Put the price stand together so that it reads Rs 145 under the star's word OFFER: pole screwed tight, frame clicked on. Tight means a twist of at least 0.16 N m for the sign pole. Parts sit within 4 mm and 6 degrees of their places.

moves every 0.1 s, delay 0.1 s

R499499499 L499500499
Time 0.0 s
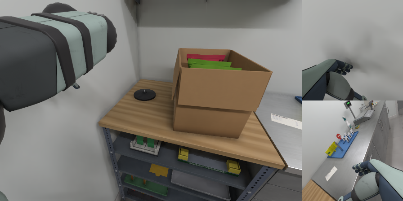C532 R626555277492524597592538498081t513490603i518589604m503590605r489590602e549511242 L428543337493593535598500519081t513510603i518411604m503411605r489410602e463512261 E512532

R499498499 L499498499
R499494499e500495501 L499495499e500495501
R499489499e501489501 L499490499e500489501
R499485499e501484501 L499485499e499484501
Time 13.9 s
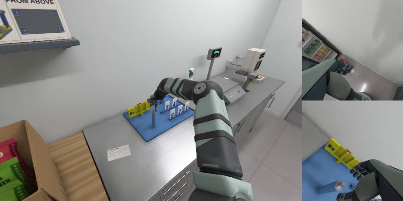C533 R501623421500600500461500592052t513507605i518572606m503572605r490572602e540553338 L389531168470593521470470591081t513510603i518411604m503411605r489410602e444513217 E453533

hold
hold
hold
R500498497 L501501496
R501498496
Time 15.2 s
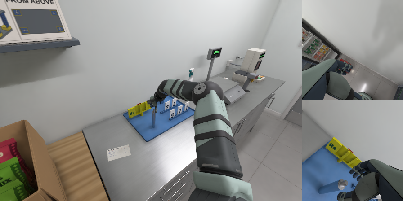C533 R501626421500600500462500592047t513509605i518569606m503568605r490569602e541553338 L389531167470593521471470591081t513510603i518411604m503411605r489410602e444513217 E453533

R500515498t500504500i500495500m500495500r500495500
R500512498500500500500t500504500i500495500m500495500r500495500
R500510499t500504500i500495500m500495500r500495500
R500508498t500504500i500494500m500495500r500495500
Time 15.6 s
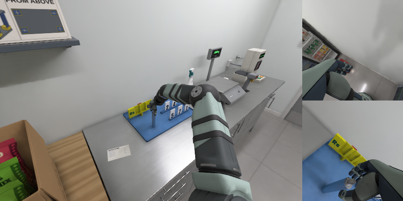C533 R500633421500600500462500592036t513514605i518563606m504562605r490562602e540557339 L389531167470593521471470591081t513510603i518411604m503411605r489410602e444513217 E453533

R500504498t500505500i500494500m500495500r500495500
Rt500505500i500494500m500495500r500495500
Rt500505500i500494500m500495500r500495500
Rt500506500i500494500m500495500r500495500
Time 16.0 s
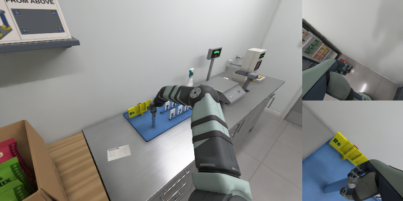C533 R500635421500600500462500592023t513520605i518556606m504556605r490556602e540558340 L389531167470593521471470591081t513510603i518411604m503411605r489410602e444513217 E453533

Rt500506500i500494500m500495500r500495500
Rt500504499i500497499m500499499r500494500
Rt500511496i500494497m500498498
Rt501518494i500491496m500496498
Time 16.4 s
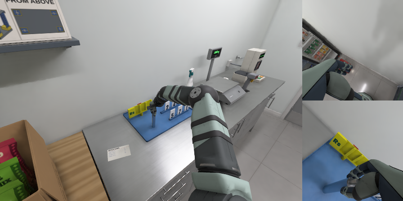C533 R500635421500600500462500592020t513521605i518553606m503554605r490549602e540558340 L389531167470593521471470591081t513510603i518411604m503411605r489410602e444513217 E453533

Rt502519494i499489496m500494498
Rr500499500
hold
hold
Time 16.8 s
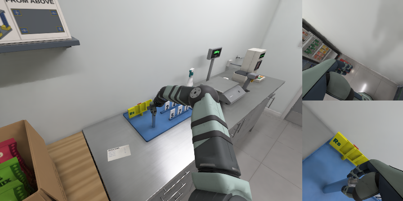C533 R500635421500600500462500592018t513523604i517553605m503554605r490548602e540558340 L389531167470593521471470591081t513510603i518411604m503411605r489410602e444513217 E453533

R500491498
R500483498
R497478494499500501500
R493475489498500503500
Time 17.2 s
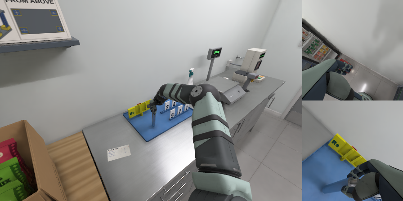C533 R500630420500600499462501592018t513523604i517553605m503554605r490548602e540555338 L389531167470593521471470591081t513510603i518411604m503411605r489410602e444513216 E453533

R486469482498499505500
R481465475497498506500
R479463471496498508500
R478463470495498509500
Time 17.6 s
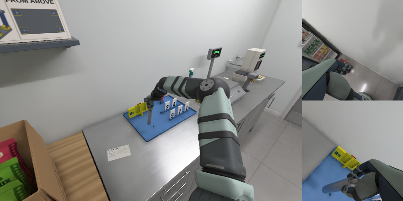C533 R492616411491599495460501591018t513523604i517553605m503554605r490548602e545547334 L389531167470593521471470591081t513510603i518411604m503411605r489410602e444513217 E453533

R477463470494498510500e512490491
R477463470494498511500e512493492
R477463470494498511500e511493492
R477462470494497511500
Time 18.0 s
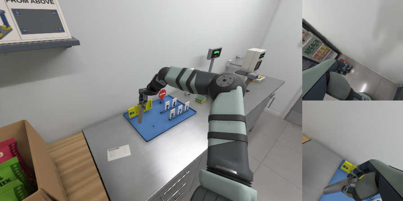C533 R482600398475596486457502590018t513523604i517553605m503554605r490548602e551543330 L389531167470593521471470591081t513510603i518411604m503411605r489410602e444513217 E453533

R477462470494497512500
R478463470494498512500
R478463470494498512500
R477463469494497511500
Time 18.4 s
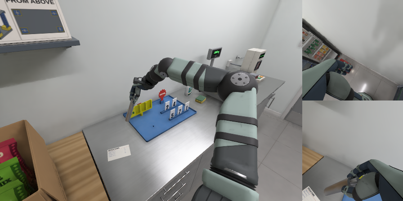C533 R471584385460588477453502588018t513523604i517553605m503554605r490548602e555541327 L389531167470593521471470591081t513510603i518411604m503411605r489410602e444513217 E453533

R477463469494497511500
R478463469494497511500e503501500
R478463470495498510500e501506504 Le496501501
R479465470495498509500e497507506
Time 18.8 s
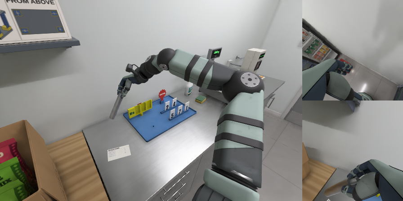C533 R461569372447579468449501586018t513523604i517553605m503554605r490548602e556542327 L389531167470593521471470591081t513510603i518411604m503411605r489410602e444513217 E453533

R480467472496498508500t501517495m501493498e495503504
R483471476497499507500
R487478481498499505500
R492485487
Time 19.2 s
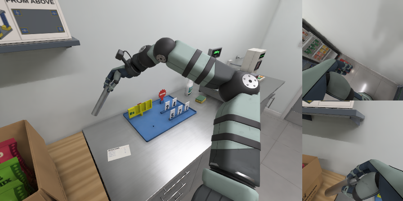C533 R453557362441571463447501585018t512523604i517553605m503554605r490548602e555541327 L389531167470593521471470591081t513510603i518411604m503411605r489410602e444513217 E453533

R497492493
R500496497500500501500
hold
hold
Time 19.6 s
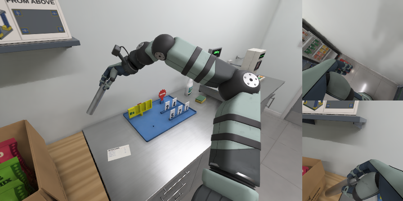C533 R452555361440571462447500585018t512523604i517553605m503554605r490548602e554541327 L389531167470593521471470591081t513510603i518411604m503411605r489410602e444513217 E453533

hold
R500499498
hold
R500500498
hold
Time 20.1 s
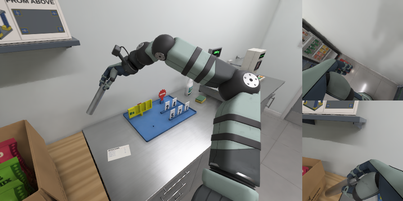C533 R452555361440571463447500585018t512523604i517553605m503554605r490548602e554541327 L389531167470593521471470591081t513510603i518411604m503411605r489410602e444513217 E453533

hold
hold
B500501502
B502503508
Rt503517495m500493497 B503505518
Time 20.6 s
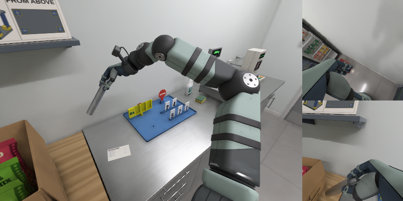C533 R452555361440571462447500585018t512523604i517553605m503554605r490548602e553541327 L389531167470593521471470591081t513510603i518411604m503411605r489410602e443513216 E453533

B505508528
B507512537
B508515544
B509517552
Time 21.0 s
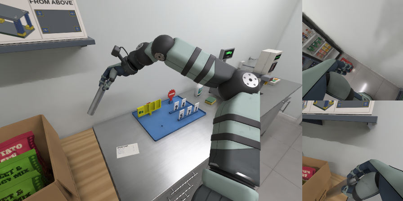C533 R452555361440571462447500585018t513523604i517553605m503553605r490548602e550541327 L388531167470593521471470591081t513510603i518411604m503411605r489410602e441513215 E453533

B510520560
B511522566
B512523571
B512524576
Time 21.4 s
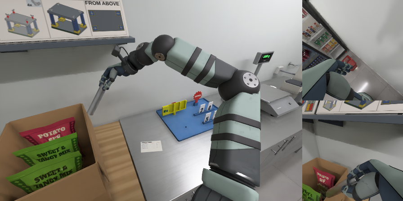C533 R452555361440571462447500585018t513523604i517553605m503553605r490548602e550541327 L389531167470593521471470591081t513510603i518411604m503411605r489410602e442513214 E453533

B513526579
B513527580
B513527581
B513526581
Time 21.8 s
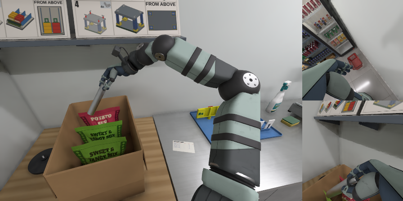C533 R452555361440571462447500585018t513523604i517553605m503553605r490548602e550541327 L389531167470593521471470591081t513510603i518411604m503411605r489410602e442513214 E453533

B513526580
B513526577
B512524573
R500498498 B511522569
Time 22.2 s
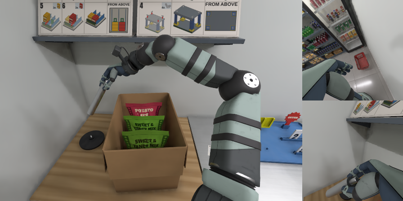C533 R452555361440571462447500585018t513523604i517553605m503553605r490548602e555541327 L389531167470593521471470591081t513510603i518411604m503411605r489410602e444513217 E453533

B510520563
B510519556
Rt501518495 B509516549
R502499499 B507513541
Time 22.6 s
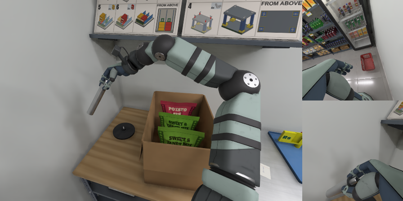C533 R452555361440571463447500585018t513523604i517553605m503553605r490548602e552541328 L389531167470593521471470591081t513510603i518411604m503411605r489410602e443513216 E453533

B506510533
B504507523
B502504513
hold
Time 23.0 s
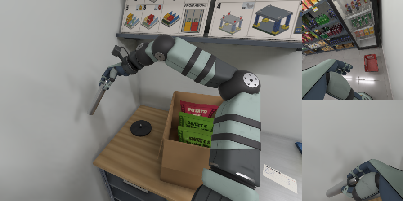C533 R452555361440571463447500585018t513523605i517553605m503553605r490548602e555541327 L389531167471593521471470591081t513510603i518411604m503411605r489410602e444513217 E453533

hold
hold
hold
hold
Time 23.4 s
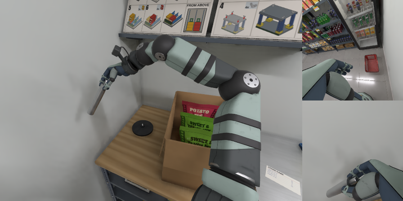C533 R452555361440571462447500585018t513523605i517553605m503553605r490548602e554541327 L389531167470593521471470591081t513510603i518411604m503411605r489410602e443513217 E453533

hold
hold
hold
hold
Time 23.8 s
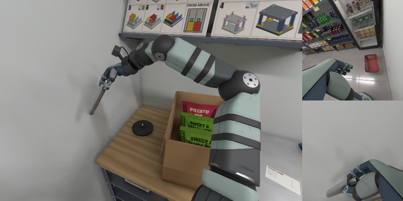C533 R452555361440571462447500585018t513523605i517553605m503553605r490548602e554541327 L389531167470593521471470591081t513510603i518411604m503411605r489410602e444513217 E453533

hold
R503505504501500499500
R506512510502499498500
R510520517503499496500
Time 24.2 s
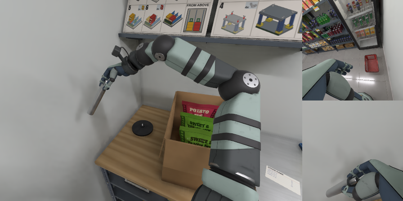C533 R453557363441572463447500585018t513523605i517553605m503553605r490548602e554542328 L389531167470593521471470591081t513510603i518411604m503411605r489410602e443513217 E453533

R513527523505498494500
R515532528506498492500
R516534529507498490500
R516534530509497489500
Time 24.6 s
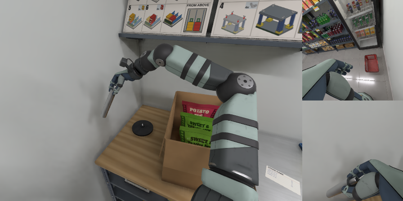C533 R459569374450580467445499583018t513523605i517553605m503553605r490548602e553543329 L389531167470593521471470591081t513510603i518411604m503411605r489410602e443513217 E453533

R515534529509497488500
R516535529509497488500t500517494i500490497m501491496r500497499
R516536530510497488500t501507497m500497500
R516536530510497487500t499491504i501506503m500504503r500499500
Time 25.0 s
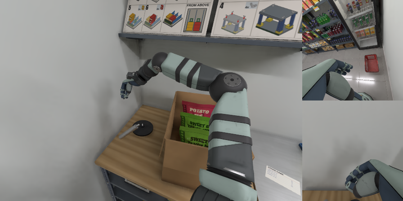C533 R466585388466591477440498580000t513537601i517545603m504546602r490546602e548544332 L389531167470593521471470591081t513510603i518411604m503411605r489410602e444513217 E453533

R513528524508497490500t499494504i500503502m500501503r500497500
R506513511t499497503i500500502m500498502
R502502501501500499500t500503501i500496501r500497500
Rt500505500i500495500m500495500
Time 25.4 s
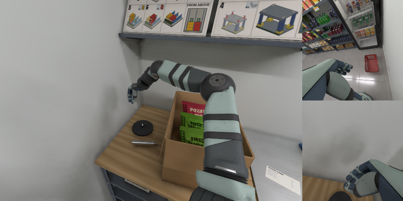C533 R470595397478596484438498578003t512531605i517547606m503547605r490543602e544545333 L389531167470593521471470591081t513510603i518411604m503411605r489410602e444513216 E453533

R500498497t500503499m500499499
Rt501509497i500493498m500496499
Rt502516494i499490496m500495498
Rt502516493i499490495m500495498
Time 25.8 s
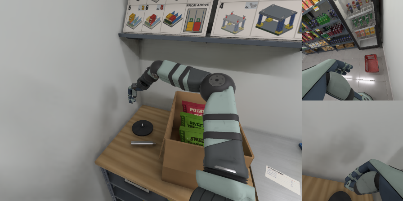C533 R470595397478596484438499578000t512536604i518543606m503543605r490542602e544545333 L389531167470593521471470591081t513510603i518411604m503411605r489410602e443513217 E453533

R499500498t501506498i499495498m500499499
R497503496500501498500t501501500i500497499m501500500
R493508492500503496500i500498499m501500500e487492498
R488515489500505494500t501501499m500499500e480486495
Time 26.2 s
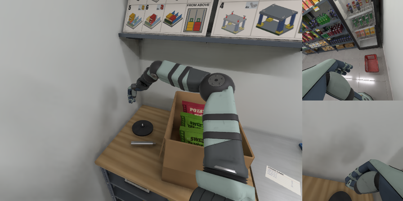C533 R469597396480597484439500579000t512537604i518544606m504543605r490542602e542544332 L389531167470593521471470591081t513510603i518411604m503411605r489410602e443513217 E453533

R486520486500507492500e473483493
R488525485500510491500e468482491
R493529484500512490500e464481487
R500530484501514491500e461481483 L501500498
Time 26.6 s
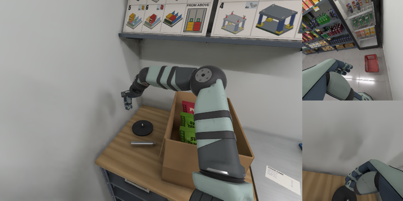C533 R464607391490598486449507586000t512536603i518544605m503542605r490542602e529536328 L389531167470593521471470591081t513510603i518411604m503411605r489410602e444513217 E453533

R508528485502516492500e460482480
R515522488503517494500e460484478
R520517490504518496500e461487476
R523511493504518498500e464490475
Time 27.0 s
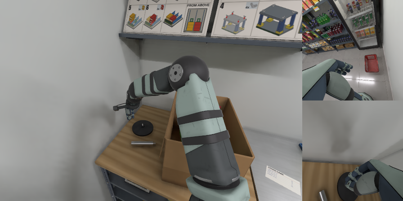C533 R468618386498599490472509596000t512536603i518544605m503542605r490542602e513528319 L389531167470593521471470591081t513510603i518411604m503411605r489410602e444513217 E453533

R523504495505517500500e468493476
R521499497505515501500e473495479
R518497498504513501500e479498483
R513496498503509501500e485500488
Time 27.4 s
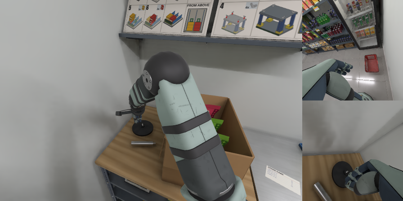C533 R477620384496600498496502600000t512536603i518544605m503542605r490542602e502526309 L389531167470593521471470591081t513510603i518411604m503411605r489410602e444513217 E453533

R508497498502505501500e491500493
hold
hold
hold
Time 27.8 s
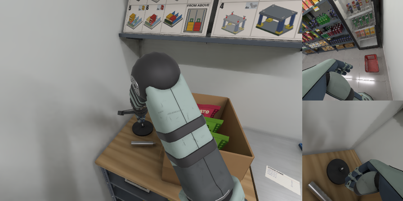C533 R480620384495600500502500600000t512536603i518544605m503542605r490542602e500525307 L389531167470593521471470591081t513510603i518411604m503411605r489410602e444513217 E453533

hold
R501499500t501503500i500497500
hold
R502499500
Ri499496499
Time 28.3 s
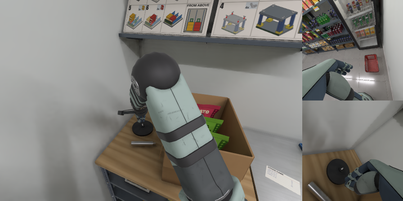C533 R480619384495600500502500600000t512536604i518544606m503542605r490542602e500525308 L389531167470593521471470591081t513510603i518411604m503411605r489410602e444513217 E453533

Rt501504499m500499500
hold
hold
hold
Rt500503499i500497499
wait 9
R502508498
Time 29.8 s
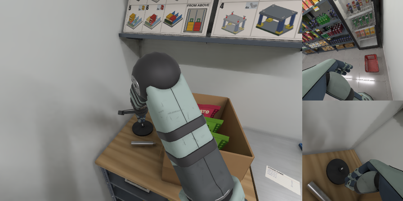C533 R480619384495600500502500600000t512536604i518543606m503542605r490542602e500525308 L389531167470593521471470591081t513510603i518411604m503411605r489410602e444513217 E453533

R503518498t501499500i500501500m500503500r499504501
R505530498t500487501i501513502m500511501r499514502
R507538497t500476500i501524501m500520500r500522501
R508544497t500476500i500520500m500521500r500522499
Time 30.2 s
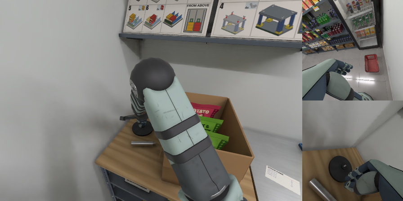C533 R482632384495600500502500600016t512525605i519555608m503553606r489555604e497531313 L389531167470593521471470591081t513510603i518411604m503411605r489410602e444513217 E453533

R508546497t501485499i499514498m500515499r501514498
R506541497i499506498m500508499
R504533497501499500500m500504500
R502523498t500499500r500501500
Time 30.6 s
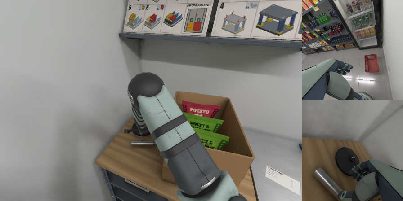C533 R484650383495600500502500600045t513511604i518568605m503568605r490569602e494542321 L389531167470593521471470591081t513510603i518411604m503411605r489410602e444513217 E453533

R501515499
R501508499
hold
hold
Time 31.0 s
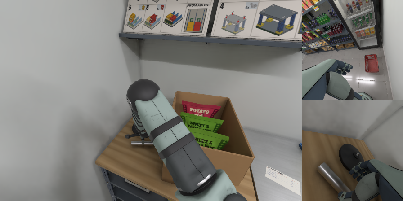C533 R484654383495600501501500600046t513510604i518569605m503569605r490569602e493545323 L389531167470593521471470591081t513510603i518411604m503411605r489410602e444513217 E453533

hold
R501505498t500504500i500496500m500496500r500497500
R502512498t500503500i500498500m500499500r500495500
R502514498499501500500t500509499i500495499m500497499r500496500
R501513499t500502500i500498500m500498500
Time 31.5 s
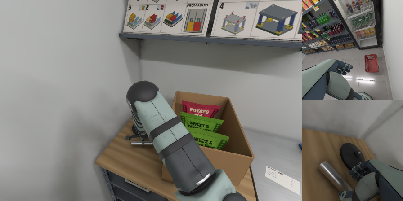C533 R485658382495600500501500600041t513513604i518566605m503567605r490566602e492549325 L389531167470593521471470591081t513510603i518411604m503411605r489410602e444513217 E453533

R501511499t500504500i500497500
R501509499t501509499i500494500m500496500
R501505499t500498500i500500501m500499500
R501501499i500502500
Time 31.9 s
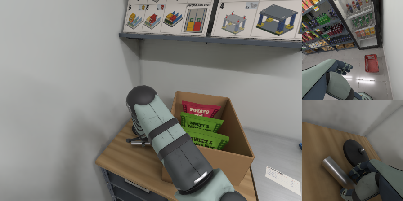C533 R485662382495600499502501600029t513520604i518561605m503563605r490565602e492552326 L389531167470593521471470591081t513510603i518411604m503411605r489410602e444513217 E453533

Rt499494501i500503500
hold
Rt500502500i500498500m500498500r500499500
R500500499t500506500i500495500m500495500r500495500
R500501499501500500500
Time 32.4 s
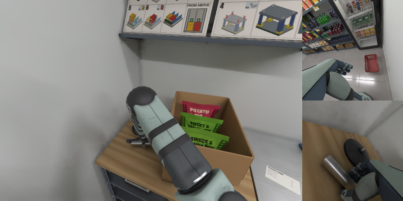C533 R485662382495600500502501600035t513516605i518563605m503563605r490564602e491552326 L389531167470593521471470591081t513510603i518411604m503411605r489410602e444513217 E453533

Rt500505500i500495500m500495500r500495500
R501500499t500504500i500495500m500495500r500495500
Rt500504500i500495500m500495500r500495500
Rt500504500i500495500m500499500r500495500
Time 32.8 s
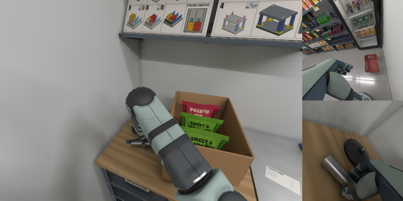C533 R485663382495600500502500600023t513521605i518557605m503557605r490557602e491552326 L389531167470593521471470591081t513510603i518411604m503411605r489410602e444513217 E453533

Rt501510498i500495499m500498499r500495500
Rt502520493i499490497m500495498r500498499
Rt503528488i499486494m501492496r500496499
Rm501492497
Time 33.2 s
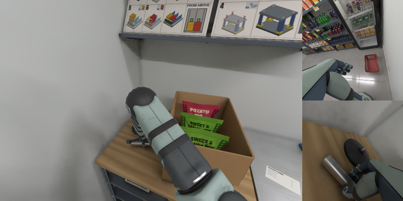C533 R485663382495600500502500600020t513523604i517555606m503556605r489556602e491552326 L389531167470593521471470591081t513510603i518411604m503411605r489410602e444513217 E453533

R500498500t502527489i500483494m500491497
R500491500
R500483499r501495499
R500474498501499498500m501491497
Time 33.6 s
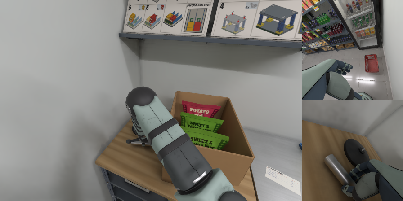C533 R485661382495600500502500600019t514524604i518556605m503555605r489555602e492550325 L389531167470593521471470591081t513510603i518411604m503411605r489410602e444513217 E453533

R500469498502498494500
R499469499504496490500
R499472500505494486500
R498476501505493484500
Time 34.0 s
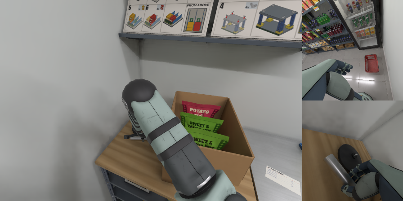C533 R485649382506600504497496600019t514524604i518555605m504555605r490554602e488542317 L389531167470593521471470591081t513510603i518411604m503411605r489410602e444513217 E453533

R497479503506494483500
R497481505506494483500t500527489
R498482506506493484500
R499485508506493484500
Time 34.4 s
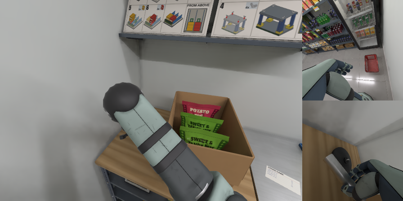C533 R484640385529594515486489598019t514524604i518555605m504555605r490554602e480543308 L389531167470593521471470591081t513510603i518411604m503411605r489410602e444513217 E453533

R498487510506494484500
R497488511506494484500
R497490511506493483500e490513498
R497492512505493483500e494513503
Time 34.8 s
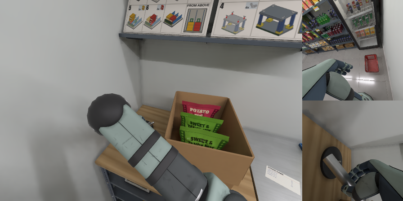C533 R484635389549583526473486595019t514524604i518555605m504555605r490554602e474548305 L389531167470593521471470591081t513510603i518411604m503411605r489410602e444513217 E453533

R498493513505493484500t499527489r500495498e495515505
R499494513506493484500e494517505
R498495513506494484500e495518507
R497495514506494484500e496519508
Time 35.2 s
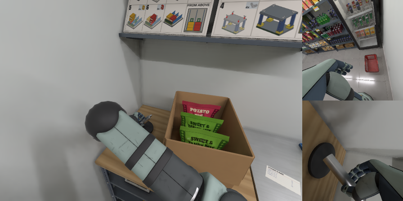C533 R483632396565566538460486591019t514524604i518555605m504555605r489554602e472554307 L389531167470593521471470591081t513510603i518411604m503411605r489410602e444513217 E453533

R498496514506493484500e496521508
R499496514506493484500e494523505
R499496515506493484500e493525503
R498496516506493484500e496525506
